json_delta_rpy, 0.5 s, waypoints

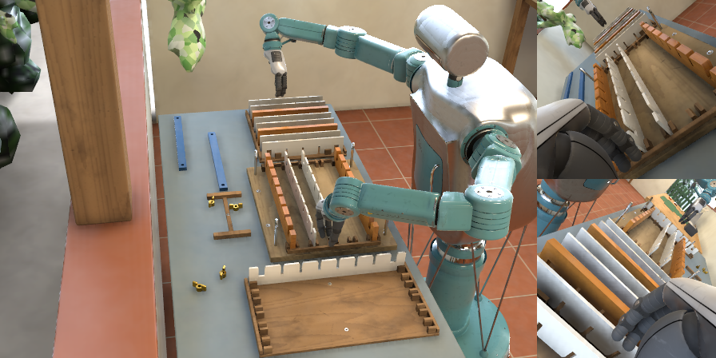R 481 -542 894, 0 0 -100, 0 100 0, 19, tips 15 30 124, 23 63 125, 6 64 126. L 511 272 915, 0 -1 -100, -16 99 0, 19, tips 15 -29 125, 24 -64 125, 7 -64 125. Base. Camera 885 1473 1933, -15 -81 -56, -99 17 2

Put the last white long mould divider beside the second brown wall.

{"right": {"position": {"x": -0.1, "y": 0.0, "z": 0.2}, "thumb": {"thumb_x": -0.2, "thumb_y": -0.1, "thumb_z": 0.0}, "index": {"index_x": 0.0, "index_y": 0.2, "index_z": 0.1}, "middle": {"middle_x": 0.0, "middle_y": -0.4, "middle_z": -0.7}}, "left": {"position": {"x": 1.5, "y": 25.5, "z": -20.2}, "rotation": {"roll": 0.1, "pitch": 0.0, "yaw": -9.0}, "thumb": {"thumb_x": 0.0, "thumb_y": 0.1, "thumb_z": -0.1}, "index": {"index_x": 0.0, "index_y": 0.1, "index_z": 0.0}, "middle": {"middle_x": 0.0, "middle_y": 0.1, "middle_z": 0.0}}, "base": {"forward": -0.1, "left": -0.1, "turn_left": 0.0}}
